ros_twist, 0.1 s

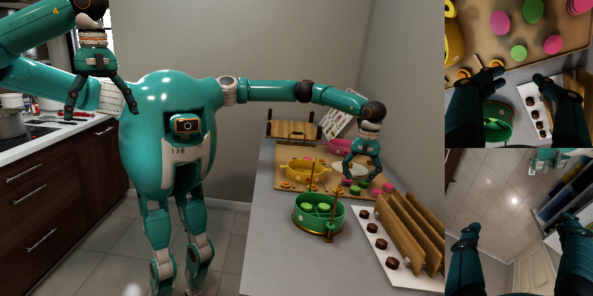R 288 -301 357, 0 0 -100, 0 100 0, 126, tips 0 -75 146, 12 74 147, -12 74 147. L 534 472 88, 0 0 -100, 90 43 0, 45, tips 0 32 145, 12 -31 146, -12 -30 146. Base. Camera 984 -420 519, -77 52 -36, 55 83 3

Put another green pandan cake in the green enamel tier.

right_twist: {linear: {x: 0.000, y: 0.000, z: 0.000}, angular: {x: 0.00, y: 0.00, z: 0.00}}
right_gripper: {position: 0.126}
right_thumb: {thumb_x: 0.000, thumb_y: 0.000, thumb_z: 0.000}
right_index: {index_x: 0.000, index_y: 0.000, index_z: 0.000}
right_middle: {middle_x: 0.000, middle_y: 0.000, middle_z: 0.000}
left_twist: {linear: {x: -0.056, y: 0.099, z: -0.062}, angular: {x: 0.00, y: 0.01, z: 0.07}}
left_gripper: {position: 0.045}
left_thumb: {thumb_x: 0.000, thumb_y: 0.000, thumb_z: 0.000}
left_index: {index_x: 0.000, index_y: 0.000, index_z: 0.000}
left_middle: {middle_x: 0.000, middle_y: 0.000, middle_z: 0.000}
cmd_vel: {linear: {x: 0.000, y: 0.000}, angular: {z: 0.00}}
